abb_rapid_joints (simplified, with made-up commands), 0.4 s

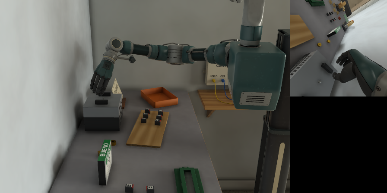R joints 75 39 -63 71 103 -72 -79, 663 -124 194, 37 6 -93, -14 99 1, 34, tips 15 23 125, 21 71 125, 4 71 125, -12 72 122, -28 74 109. Torso joints 655. Base. Camera 273 1168 690, 13 -92 -37, -99 -14 -1
MoveAbsJ [75.5,38.6,-62.5,71.2,102.5,-72.2,-78.9], v10, fine, tool0;
g_MoveTo 33.5;
Set_thumb [15.0,22.5,125.0];
Set_index [21.0,70.8,125.2];
Set_middle [4.0,71.3,125.4];
Set_ring [-12.5,71.9,121.6];
Set_little [-27.7,74.0,109.2];
Set_torso [654.8];
Set_base [0.0,0.0,0.0];

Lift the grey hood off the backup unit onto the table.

MoveAbsJ [75.3,38.8,-63.9,70.8,103.0,-71.0,-80.2], v30, fine, tool0;
Set_thumb [15.2,22.4,125.1];
Set_index [21.0,71.2,125.1];
Set_middle [3.9,71.7,125.4];
Set_ring [-12.5,72.1,121.6];
